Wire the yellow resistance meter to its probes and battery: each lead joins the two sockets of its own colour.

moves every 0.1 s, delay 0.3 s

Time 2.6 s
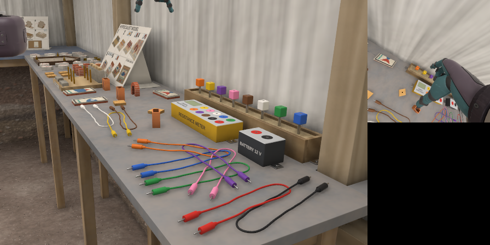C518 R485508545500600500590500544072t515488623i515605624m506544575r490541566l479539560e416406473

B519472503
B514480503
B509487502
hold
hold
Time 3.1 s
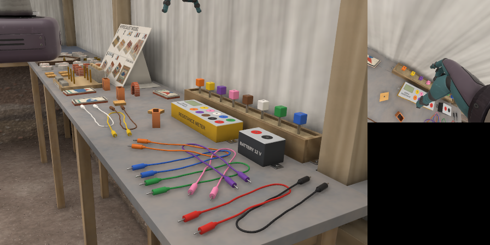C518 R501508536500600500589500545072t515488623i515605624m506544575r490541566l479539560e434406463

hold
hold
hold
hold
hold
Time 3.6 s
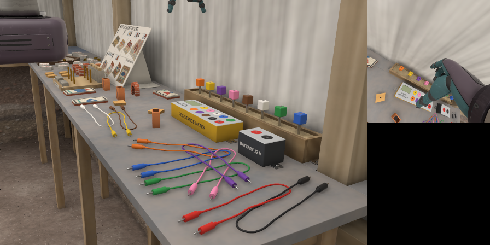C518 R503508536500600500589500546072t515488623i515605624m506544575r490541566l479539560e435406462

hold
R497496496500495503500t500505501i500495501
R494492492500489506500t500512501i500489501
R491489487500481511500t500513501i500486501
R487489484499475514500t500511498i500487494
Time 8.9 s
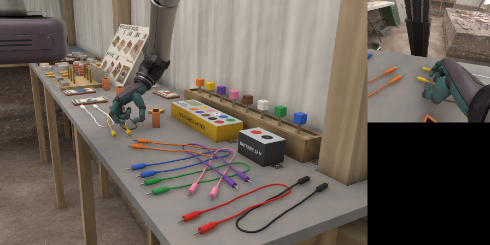C518 R462591492515587452405500470009t517530606i518565607m506543574r490541566l479539560e492479475

hold
R500502498
hold
hold
hold
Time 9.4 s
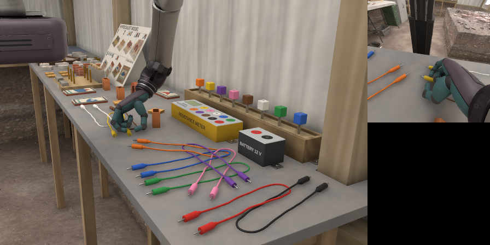C518 R463594489515587452405500469009t517530606i518565607m506543574r490541566l479539560e493481474

hold
hold
R501500499
hold
hold
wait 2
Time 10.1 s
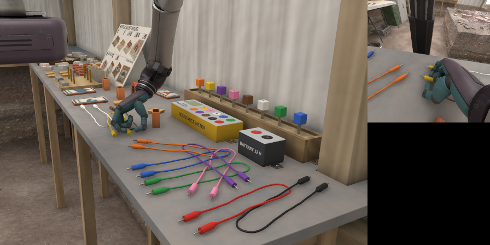C518 R463594489515587452405500469009t517530606i518565607m506543574r490541566l479539560e493481474

R499500499
R499501499
hold
R500501499
R500501499
R500502499
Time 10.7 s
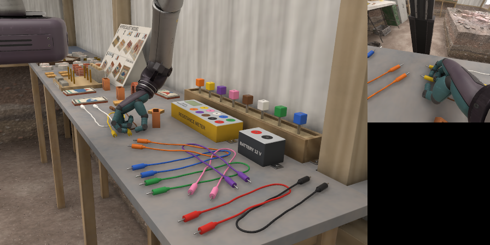C518 R463595490515587452405500469009t517530606i518565607m506543574r490541566l479539560e493482474

hold
R499502498
hold
hold
hold
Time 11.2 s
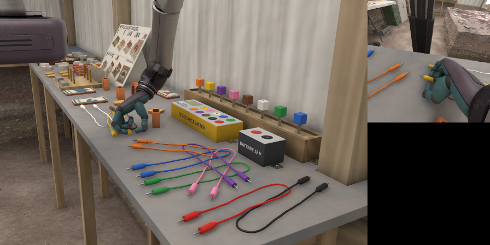C518 R464595490515587452405500469009t517530606i518565607m506543574r490541566l479539560e493482475

Rt500505500i500495500
hold
Ri501495500
Ri500502500
R500501499
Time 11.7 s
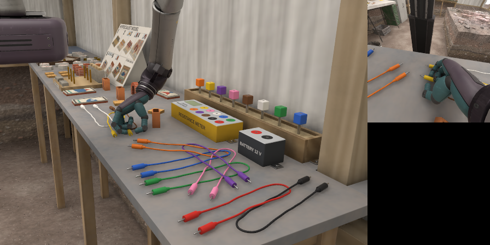C518 R464595490515587452405500469005t518533606i518562608m506543574r490541566l479539560e493482475

Rt500501500
Rt500502500
Rt500503500
hold
hold
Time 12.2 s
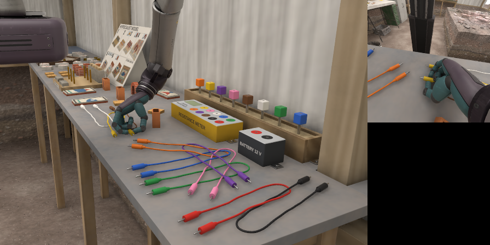C518 R464596490515587452405500469003t518535606i518563608m506543574r490541566l479539560e493482475

hold
Rt500500499i500497499
Rt501508495i502489495m500500497r500500498l500500498
Rt502515490i504482490r500500497l501500497
R500499498t502518488i503482489m500500497r500500497
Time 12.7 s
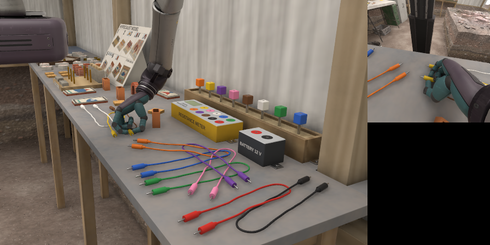C518 R464596490515587453405500469001t518537606i518563607m506543574r490541566l479539560e493482475

R500493498501500499500i504483490m500500497r500500497l501501497
R500485498502500500500m500500497r500500497
R499477499505500501500t502516490i503484491m500500497r500500497l500500498
R499473499508500502500t501511493i502488494m500500497r500500497l500500498
R499479499507500502500t501507496i502492497m500500497l500500498
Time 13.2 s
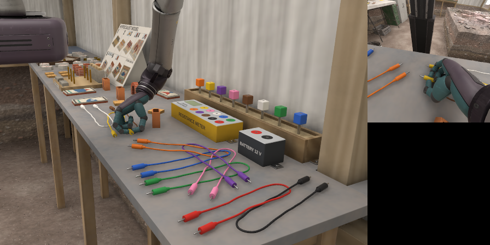C518 R464594489515587453405500469000t518539605i518559606m506543569r490541562l479540556e493480474

Rt500506496i501493497m500500497r500501497l500501498
Rm500500497l500501498
Rm500501498l500501498
Rt501508496i502492496r499501498
hold
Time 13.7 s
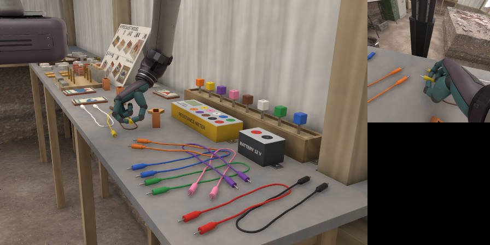C518 R463587490514591460405501469000t518538605i518559607m506543565r490541558l479540553e494473469

hold
hold
R502489500504505501500
R505476501509510503500
R511461503515517504500
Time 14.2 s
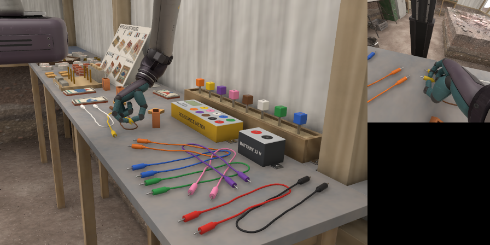C518 R463587490513591460405500469000t518538605i519559607m506544563r490542556l478541551e494473469

R516451505520522504500t501510495i501491496m500501499r500501500l500501500
R522445509523526503500
R526443511525528502500t501512493i501489494
R529445513526529500500t502513492i502487493
R531448514526529498500t502515490i503485491e487476421
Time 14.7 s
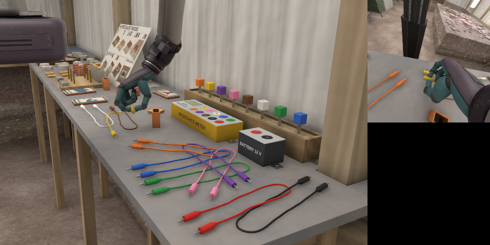C518 R467575492503597474401500488000t518538605i519559607m506545563r490542556l478542551e498461448

R532456515525529495500t502517489i502483490e485485428
R534464516525529494500t503519487i501482488e484492435
R535473517524529492500e485499444
R536480517524529490500
R537487518523529487500
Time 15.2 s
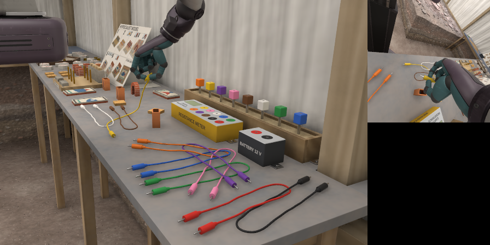C518 R479554500502599510404499529000t518539605i519559607m506545562r490543556l478542551e493451417

R537493519522530485500
R537498519520530484500
R536503520518530483500
R535510519516531481500
R534517520515531480500
